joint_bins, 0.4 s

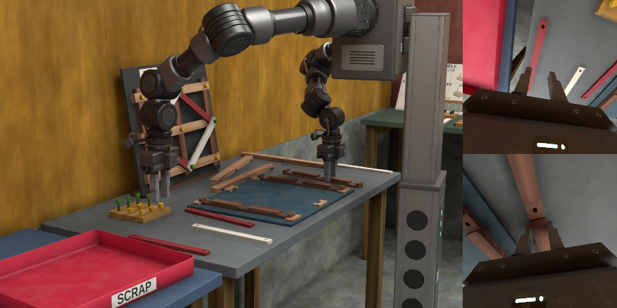R joints 55 32 -123 121 -57 -51 12, 221 -226 819, 0 0 -100, -33 -94 0, 29. L joints 86 58 -126 75 -52 7 -78, 482 561 932, 0 0 -100, -15 -99 0, 34. Torso joints 904. Base. Camera -352 2195 1432, 35 -91 -21, -93 -36 0

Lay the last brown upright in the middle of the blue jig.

145 96 130 144 84 140 193 0 128 128 128 127 128 129 127 78 128 128 128 128
